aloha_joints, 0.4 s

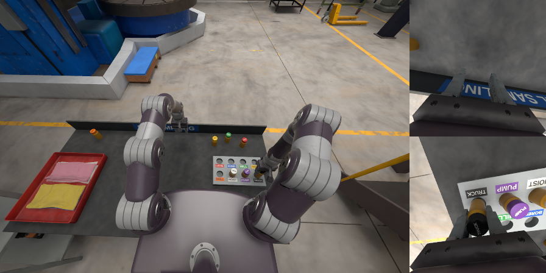R joints 26 30 44 104 -5 2 -22, 319 -315 87, 0 0 -100, -3 100 0, 38. L joints -1 59 12 68 0 41 2, 562 183 129, 0 0 -100, -3 100 0, 54. Torso joints 810. Base. Camera 16 2 875, 57 3 -82, 5 -100 0
[-0.010, 1.023, 0.215, 1.191, 0.002, 0.713, 0.034, 0.57, 0.451, 0.528, 0.763, 1.818, -0.095, 0.030, -0.388, 0.40, 0.810, 0.000, 0.000, 0.000]

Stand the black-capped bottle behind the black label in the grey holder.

[-0.010, 1.023, 0.215, 1.191, 0.002, 0.714, 0.034, 0.57, 0.447, 0.522, 0.779, 1.809, -0.105, 0.030, -0.373, 0.35, 0.810, 0.000, 0.000, 0.000]
